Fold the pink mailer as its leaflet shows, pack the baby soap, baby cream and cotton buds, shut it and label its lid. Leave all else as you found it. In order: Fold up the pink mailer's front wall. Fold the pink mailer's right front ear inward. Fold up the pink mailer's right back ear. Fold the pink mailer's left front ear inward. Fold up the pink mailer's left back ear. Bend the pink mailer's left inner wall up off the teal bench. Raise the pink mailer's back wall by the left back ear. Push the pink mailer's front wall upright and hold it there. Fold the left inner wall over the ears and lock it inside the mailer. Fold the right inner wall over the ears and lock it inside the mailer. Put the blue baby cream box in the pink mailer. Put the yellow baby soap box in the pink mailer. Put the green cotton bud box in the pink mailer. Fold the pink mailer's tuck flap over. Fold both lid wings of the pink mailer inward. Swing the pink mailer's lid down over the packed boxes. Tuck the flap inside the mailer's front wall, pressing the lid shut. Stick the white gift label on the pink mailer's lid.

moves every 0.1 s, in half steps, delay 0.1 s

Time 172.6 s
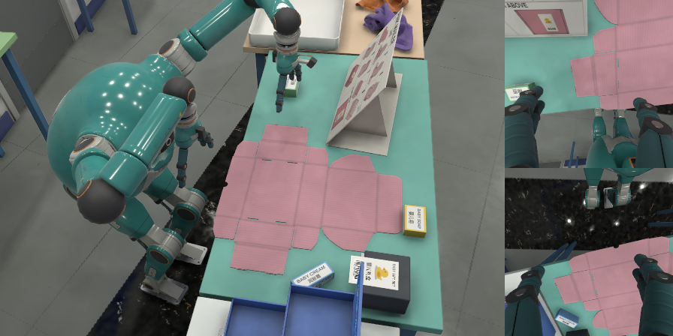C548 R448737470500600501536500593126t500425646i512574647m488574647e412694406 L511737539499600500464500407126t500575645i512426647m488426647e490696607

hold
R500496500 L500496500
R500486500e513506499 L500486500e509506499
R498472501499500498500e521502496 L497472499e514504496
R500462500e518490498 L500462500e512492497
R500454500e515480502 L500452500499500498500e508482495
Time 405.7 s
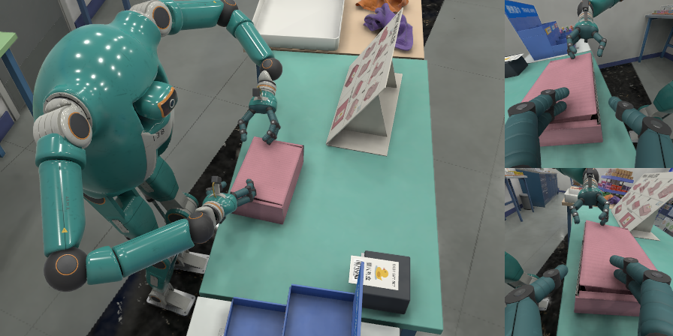C548 R472764470532540586595480474064t500460645i512538647m488545647e389725385 L486763517477540411408520533059t500538645i512464646m488460647e462725631

Rm500495500
Rm500494500
hold
R498502501m500494500 L500502500
R498508501m500494500 L500506500
R500512500501500502500 L500510500m500502499
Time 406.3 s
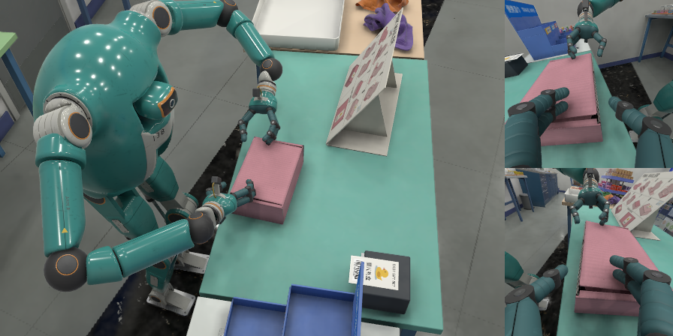C548 R472765470532540586595480474063t500460645i512538647m488543647e389725385 L486763517477540411408521533058t500538645i512464646m488462647e462726631

R500512500 L500512500m500501499
R500512500m500494499 L500512500m500501500
R500514500 L500512500
R500514500 L500512500m500501501
R500500500500500500500 L502500499500500500500
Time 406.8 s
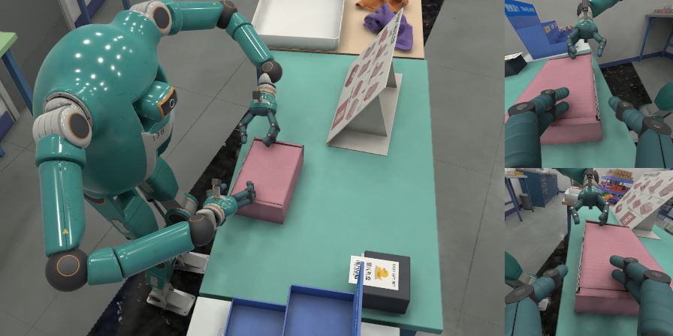C548 R472767470532539586594480474062t500460645i512538647m488542646e388727386 L486765517477539411408521533058t500538645i512464646m488463646e461727631

R500500500499500503500 L502500499501500502500
R502500499 Lm500502500
hold
hold
Rm500496501
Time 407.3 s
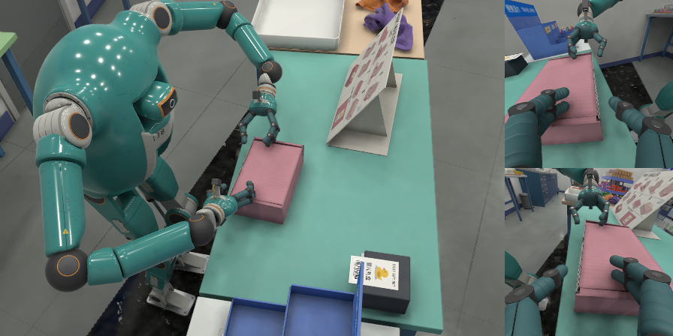C548 R472766470532540586595480475062t500460645i512538647m488540646e388727386 L486765517478539411408521533057t500538645i512464646m488463647e461728631

L500500500501500502500
R499498498499500503500m500497501 L500498500
R497494499 L500492500501500502500
R497480495m500498500 L501478506
R497462488m500500499 L504464514
R494450480 L507454522m500499500
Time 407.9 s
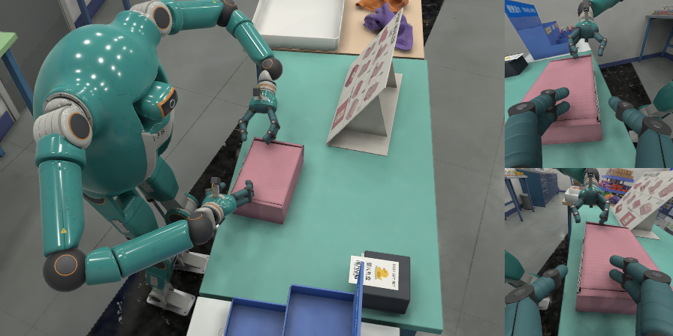C548 R472763469531540586595481474060t500460645i512538647m488538647e388725385 L486762518477540411408520533057t500538645i512464646m488464647e461726632

R491448475 L508448528
R491456475 L507456526
R493468481 L506468520
R498482489 L505482511
hold
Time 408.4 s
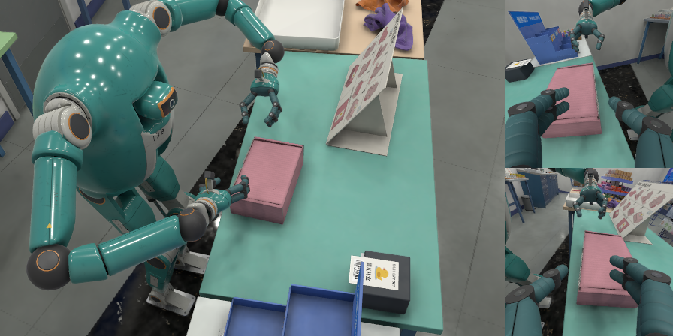C548 R470752463532540586595481474061t500460645i512538647m488538646e384716382 L488751524477540411408520533057t500538645i512464646m488464647e460718636

hold
hold
B501499497
B507496486
B514490468
B521485452
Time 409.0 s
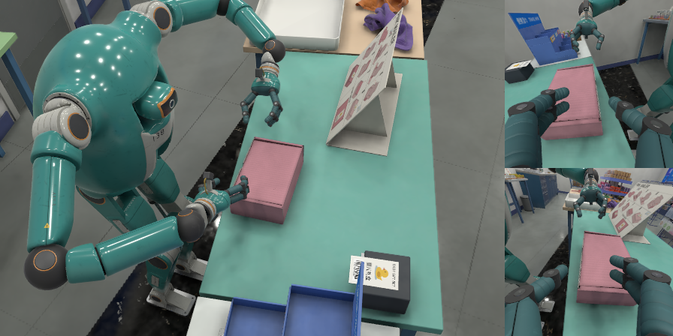C548 R469751461533540585594480473061t500460645i512538647m488538646e382716381 L488750522476539411408521534057t500538645i512464646m488463647e463717635

B526482443
B527481441
B524483445
B519486456
B512492473
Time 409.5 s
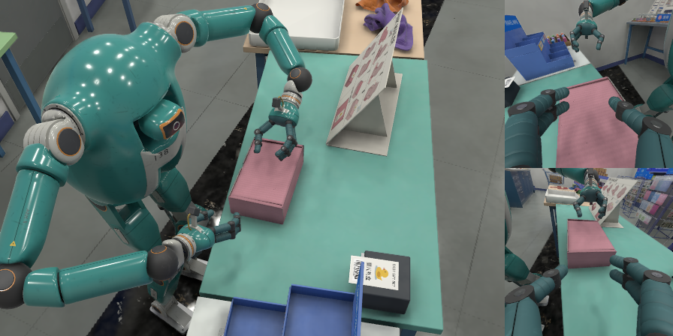C548 R465752431550540577587481454061t500460645i512538647m488538646e363716372 L497750487458540418417520552057t500538645i512464646m488463647e493717604

B504497490
L499500506500500500500
hold
hold
R501502497 L501500497
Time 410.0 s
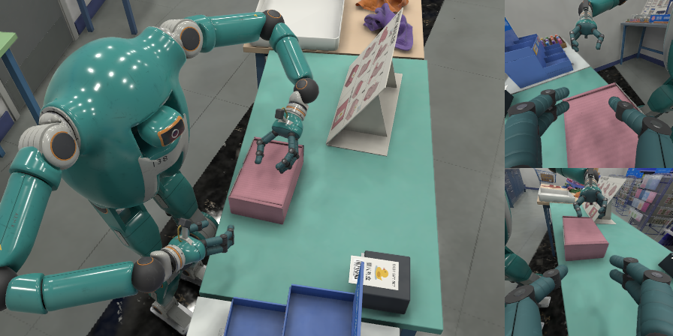C548 R463751425553540574584481450061t500460645i512538647m488538646e358716370 L497750480454540421420520556057t500538645i512464646m488463647e500717595

hold
hold
L507500493499500494500t500498500i500502500m500502500
L516502481498500485500t500490500i500510500m500510500
L530504465496500472500t500488500i500512500m500512500
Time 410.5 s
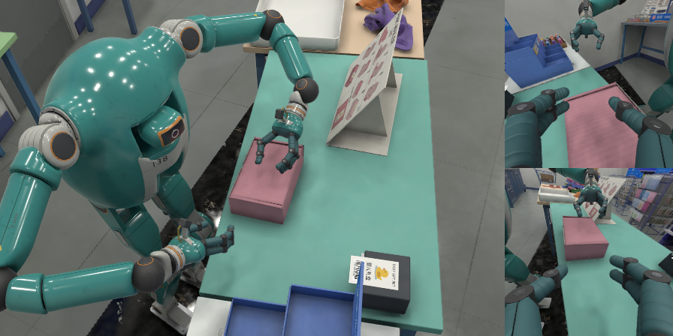C548 R463751425553540574584481450061t500460645i512538647m488538646e358716370 L497750479455540420420522556057t500538645i512464646m488464647e500717595

L542506450493500459500t500488500i500512500m500512500
L551508438492500449500t500497500i500502500m500502500
L558508431491500440500t500492498i500506499m500506499
L563508428490500438500t500498500i500501500m500502500
L563508428490500438500t500493498i500506499m500506499e528500443
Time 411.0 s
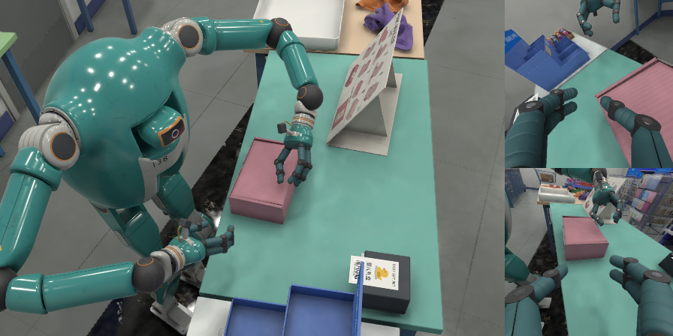C548 R463752425553540574584481450061t500460645i512538647m488538646e358716370 L510752464473550417437556554032t500524645i512476646m488476647e506719584

L562508429490500438500t500500501i500501501m500501501e525500442
L562508429490500438500t500496499i500504499m500504499
L563510428490500438500t500502501i500500501m500499500
L562514429491500440500m500499500
L557520429491498444500
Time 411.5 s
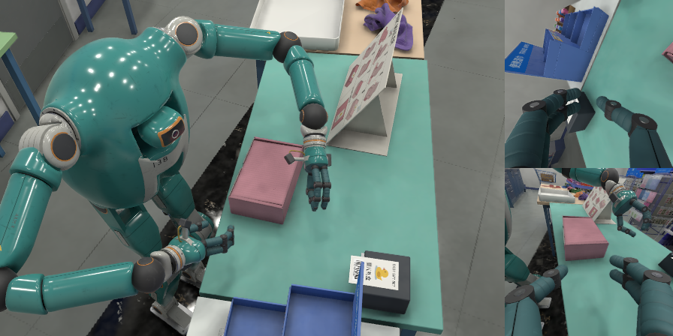C548 R463751425553540574584481450061t500460645i512538647m488538646e358716370 L528755444501548412480586547022t500520645i512480646m488480646e512721567

L551530430492498453500i500499500
L541540437493498467500
L529544449495500477500
L517540463497500488500
L508530479498498497500
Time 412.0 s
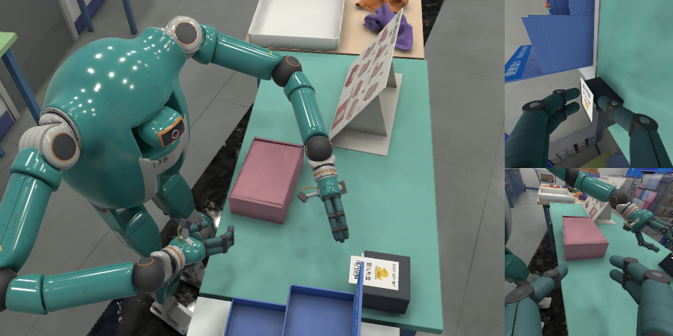C548 R463752425553540574584481450061t500460645i512538647m488538646e358716370 L541763426518538409516590540026t500522645i512479647m488479646e511730550

L502518492
L502506499
hold
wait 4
L498502501
hold
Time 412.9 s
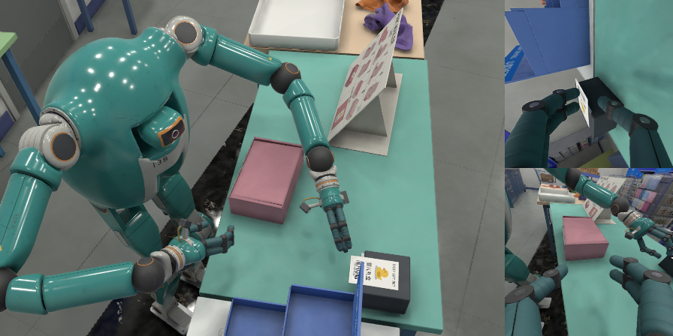C548 R463752425553540574584481450061t500460645i512538647m488538646e358716370 L542767423519536409517590540026t500522645i512479647m488479646e510732546

hold
hold
L502500496
L504500491
L504500483497500499500
L504500476
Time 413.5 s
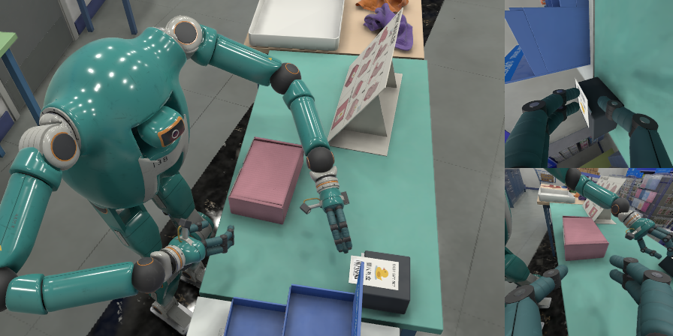C548 R463752425553540574584481450061t500460645i512538647m488538646e358716370 L542767422519537409517590540026t500522645i512479647m488479646e510732545

L506500468497500499500
L507498465497500499500
L506500464497500499500
L507500465497500499500t500496500i500505500m500504500
L505502471
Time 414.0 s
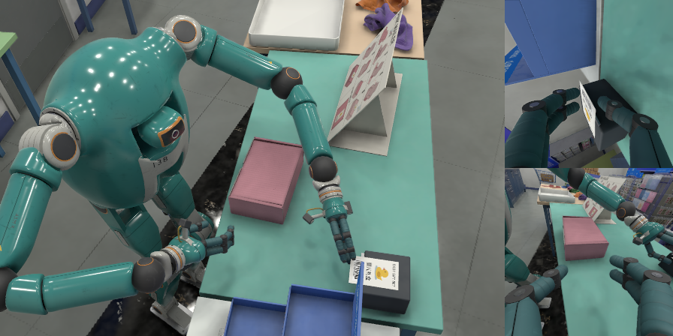C548 R463752425553540574584481450061t500460645i512538647m488538646e358716370 L543767414520534408517591537026t500522645i512479647m488479646e510729536

L506500480t500495500i500506500m500505500
L504500488499500498500t500495500i500506500m500505500
L503498493t500496500i500506500m500505500e505476485
Lt500496500i500506500m500505500e504480491
Lt500496500i500506500m500505500
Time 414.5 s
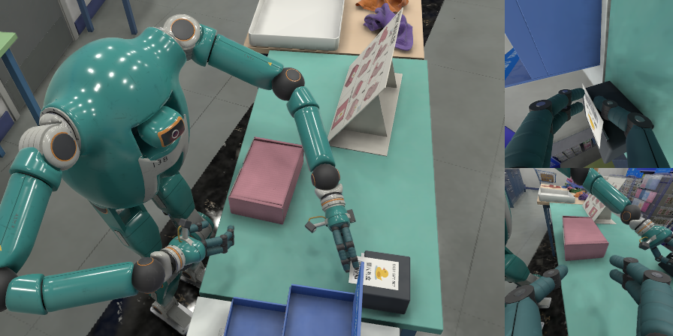C548 R463752425553540574584481450061t500460645i512538647m488538646e358716370 L545767409520532407518592536012t500515645i512487647m488486646e511723529

Lt500496500i500506499m500505500
Lt500496500i500506499m500505500
Lt500496500i500504500m500505500
L500500500t500498500i500501500m500505500
Lt500497499i500502499m500501499
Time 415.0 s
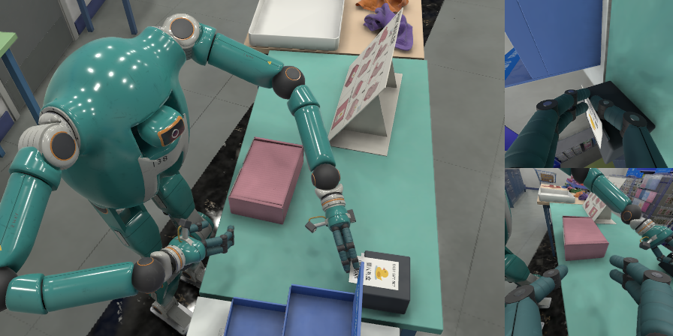C548 R463752425553540575584481450061t500460645i512538647m488538646e358716370 L545767408520532407518592536000t500510646i512494647m488493647e511722528

Lt500494497i500505497m500502498
Lt500493496i500507497m500503498
Lt500492497i500508497m500504499
Lm500504499
Lt500494497i500507497m500502499
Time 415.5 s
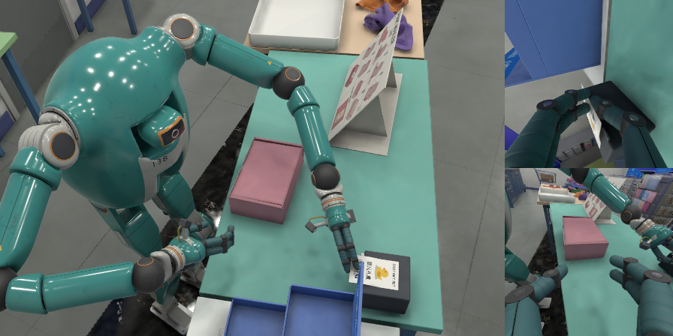C548 R463752425553540574584481450061t500460645i512538647m488538646e358716370 L545767408520532407518592536000t500509645i512494647m488496645e511722529

Lt500495497i500506497
hold
hold
L500496500t500494498m500501500
L503490501
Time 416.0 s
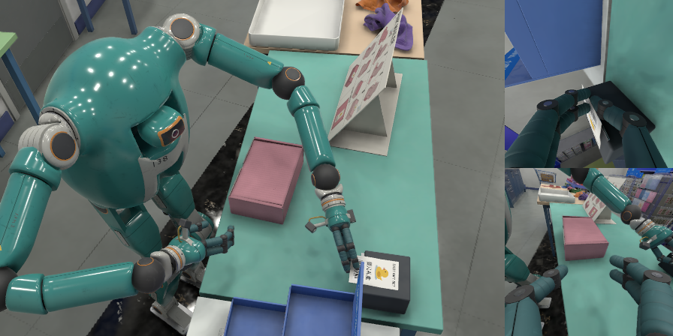C548 R463752425553540574584481450061t500460645i512538647m488538646e358716370 L545767408520532407518592536000t500509645i512494646m488496645e511722528

L504484500
L506476499
L509468499
L511464498
L512464497e518444491
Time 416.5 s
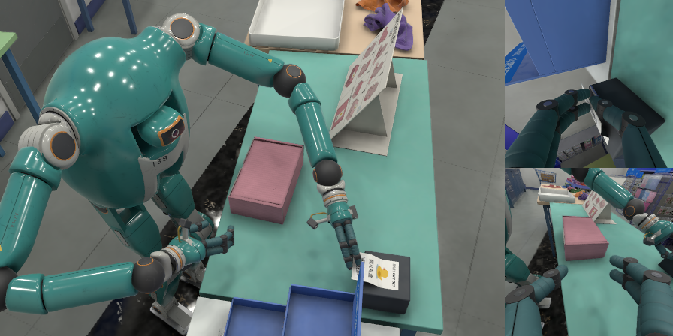C548 R463752425553540575584481450061t500460645i512538647m488538646e358716370 L546762408520532407518592536000t500508645i512494646m488496646e512720529

L517466497m500503498e510470494
L520464497500500500500i500503499e500508504
L520468497i500504499m500504498e497520502
L532452494e496504493
L529456494
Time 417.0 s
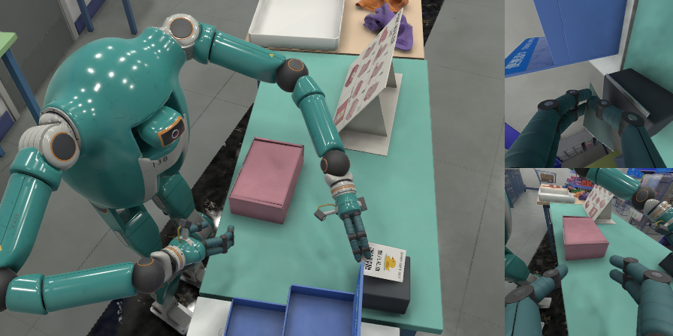C548 R463752425553540574584481450061t500460645i512538647m488538646e358716370 L551752407520532407518592536000t500507645i512496646m488496645e514716529

L520468494
L511486498t500495498
L504494500m500504498
hold
Li500504498m500505498
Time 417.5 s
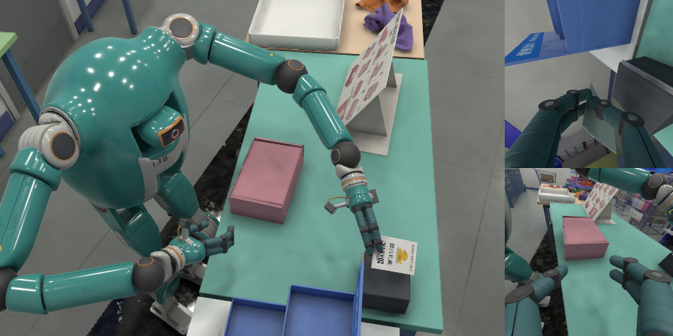C548 R463752425553540575584481450061t500460645i512538647m488538646e358716370 L556744406520532407518592536000t500507645i512496646m488496645e513716527

Lt500494497i500505498
B497502506
B491505520
B483509537
B476512551
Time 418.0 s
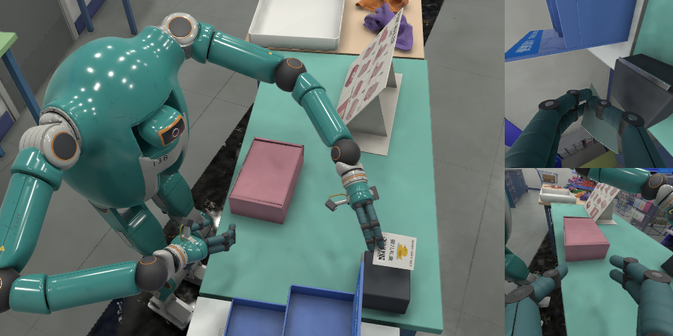C548 R464752428551540576586481452061t500460645i512538647m488538646e361716371 L557745411522532408517592536000t500507645i512497646m488496645e512716532

B472514558
B472514559
B476513552
B482510539
B490505522
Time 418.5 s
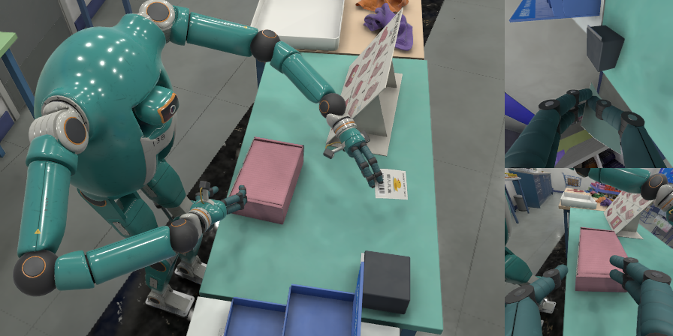C548 R469751457535540585594481471061t500460645i512538647m488538646e380716379 L563744460541532414509592539000t500507645i512497646m488496645e494716567

hold
hold
hold
hold
hold
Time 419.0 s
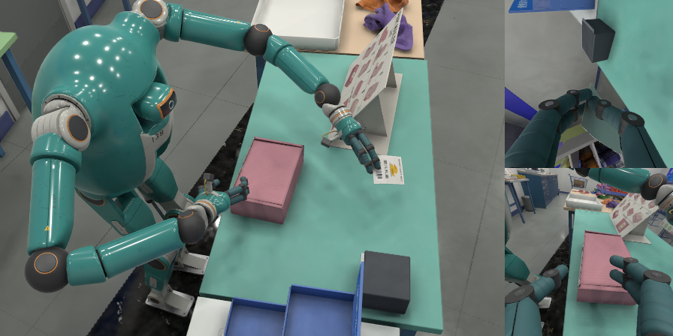C548 R469752461531540586595481474061t500460645i512538647m488538646e383716381 L564745468544532416507592539000t500507645i512497646m488496645e491716573

hold
hold
L489500502500502500500
L475500506499504498500
L461498510500504496500
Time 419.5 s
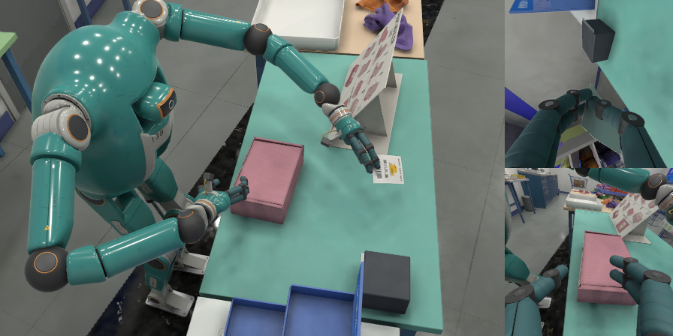C548 R469752462531540586595481474061t500460645i512538647m488538646e383716381 L563744468543532416508592539000t500507645i512497646m488496645e491715574

L454500512500506496500
L449498513500508496500
L437504513501508497500
L430498516500508496500
L427500522499508494500
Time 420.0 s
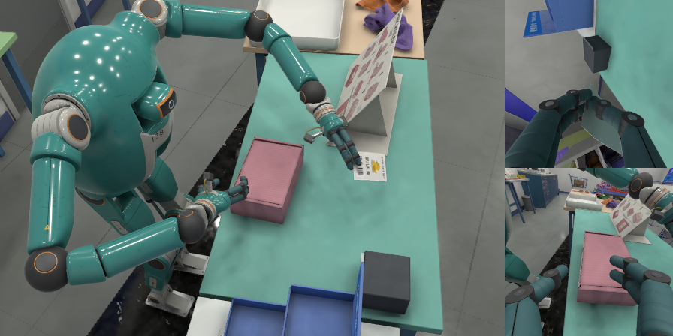C548 R469752462531540586595481474061t500460645i512538647m488538646e383716381 L549744471539530413514591538000t500507645i512497646m488496645e490713585

L417496521497512492500
L404500524497514492500
L397500524499514491500
L397498524499514491500
L397498524497514492500m500506498
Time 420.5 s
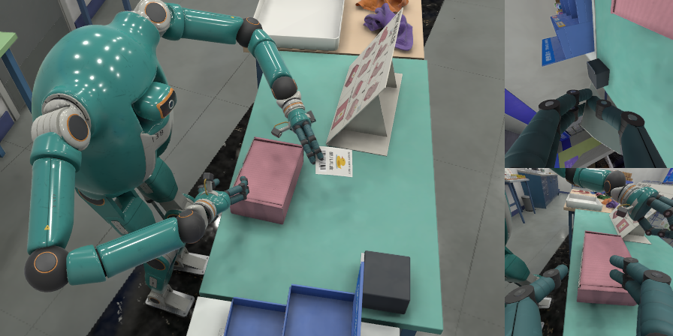C548 R469752462531540586595481474061t500460645i512538647m488538646e383716381 L525744478532527409524590535000t500507645i512497646m488496645e481727601

L398500526497514492500
L397500524499514491500
L401500522499514491500
L411500520499512494500
L426500518499510494500
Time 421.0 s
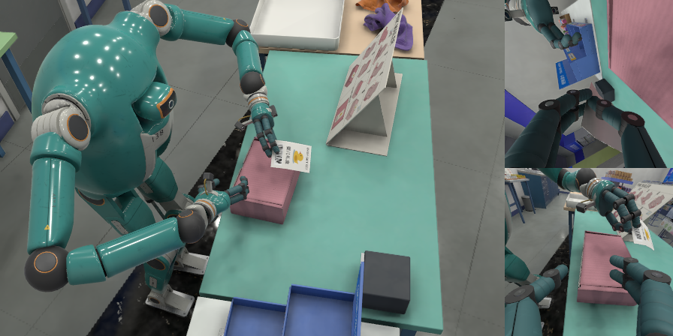C548 R469752462531540586595481474061t500460645i512538647m488538646e383716381 L496744485522524405535588531000t500507645i512497646m488497645e470735613

L449500513500508496500
L468500506499506498500
L485502502
hold
hold
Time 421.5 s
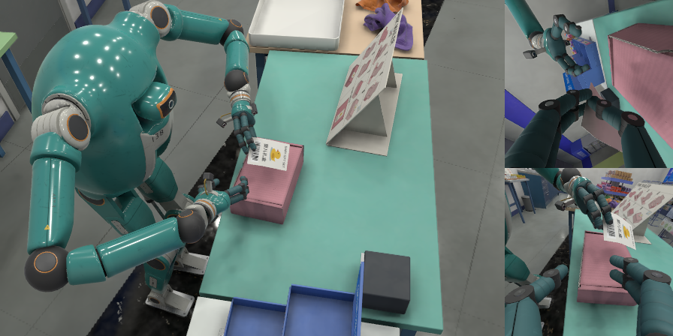C548 R469752462531540586595481474061t500460645i512538647m488538646e383716381 L483744488517523404540587528000t500507645i512497646m488497645e465737617

hold
hold
hold
L502498499
hold
hold
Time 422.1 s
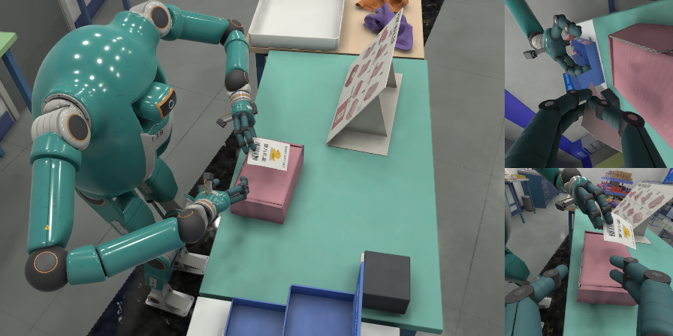C548 R469752462531540586595481474061t500460645i512538647m488538646e383716381 L483744487516523404540588527000t500507645i512497646m488497645e466737617

Rt500501500i500499500m500499500 Lt500494498m500506497
R503498498496496498500t500509500i500491500m500491500 L502502499496500505500
R510498496491490496500t500512500i500488500m500488500 L503502498491500513500
R517498497481480493500t500512500i500488500m500488500 L506502499485500521500
R523496495473472491500t500511500i500489500m500489500 L508504497477500531500t500496499i500504499m500505498
